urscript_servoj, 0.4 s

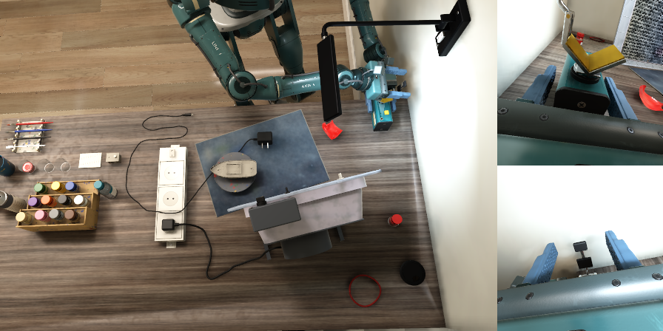R joints 64 -4 -87 70 25 -16 -139, 511 273 928, 42 86 -28, 90 -43 0, 71. L joints -7 30 -14 93 -26 14 53, 512 230 802, 90 -43 -4, -43 -90 0, 68. Torso joints 378. Base. Camera 899 -366 2039, -32 8 -94, 44 89 -7
servoj([1.1141, -0.0639, -1.5181, 1.2289, 0.4389, -0.2723, -2.4299]) # right
rq_move(91) # right
servoj([-0.1141, 0.5280, -0.2486, 1.6294, -0.4539, 0.2383, 0.9188]) # left
rq_move(98) # left
set_torso([0.378])
set_base([0.000, 0.000, 0.0000])

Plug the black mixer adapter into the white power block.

servoj([1.1084, -0.0393, -1.5117, 1.2669, 0.4295, -0.2858, -2.4267]) # right
rq_move(84) # right
servoj([-0.1315, 0.5465, -0.2475, 1.6550, -0.4474, 0.2236, 0.9287]) # left
set_base([0.000, 0.000, 0.0001])
